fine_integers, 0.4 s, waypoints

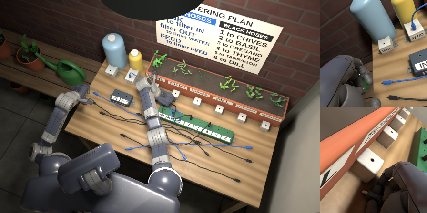R 628 -146 846, 9 -2 -100, -12 -99 1, 2, tips 18 34 106, 19 57 107, 7 44 65, -10 41 58, -21 41 53. L 520 259 1003, 8 -6 -99, -100 -3 -8, 14, tips 17 -27 106, 17 -68 108, 6 -43 74, -10 -40 66, -21 -39 59. Base. Camera -111 -236 2372, 42 7 -91, 14 -99 -2
62797,-14604,84573,31207,-1870,1361,152,1834,3380,10587,1880,5688,10749,674,4375,6496,-1012,4088,5843,-2112,4065,5296,52010,25923,100310,-22381,21808,-1584,1388,1682,-2662,10604,1729,-6751,10776,628,-4349,7436,-979,-4024,6646,-2079,-3906,5936,0,0,0

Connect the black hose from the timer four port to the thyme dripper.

62240,-14448,89005,31266,-1356,1471,0,1735,3585,10499,1867,5351,10627,671,4458,6526,-1039,4103,5791,-2109,4163,5200,52009,25927,100305,-22380,21807,-1585,1395,1686,-2642,10606,1726,-6776,10770,649,-4319,7363,-994,-4014,6617,-2131,-3873,5943,1,2,1
